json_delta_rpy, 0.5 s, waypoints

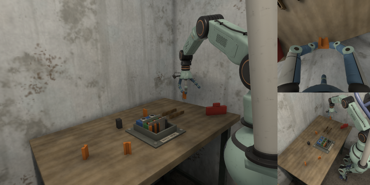R 531 -341 104, -1 0 -100, 63 -78 -1, 90, tips 0 -24 147, 19 12 148, -97 56 127. Base. Camera -186 625 397, 77 -59 -24, -62 -78 -6

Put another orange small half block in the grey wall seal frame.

{"arm": {"position": {"x": -39.3, "y": 97.6, "z": 34.4}, "rotation": {"roll": 0.4, "pitch": 0.2, "yaw": 28.3}, "grip": 0.53, "thumb": {"thumb_x": 0.0, "thumb_y": 5.8, "thumb_z": -1.9}, "index": {"index_x": -4.6, "index_y": -6.5, "index_z": -1.8}, "middle": {"middle_x": -0.1, "middle_y": -0.5, "middle_z": 0.2}}}
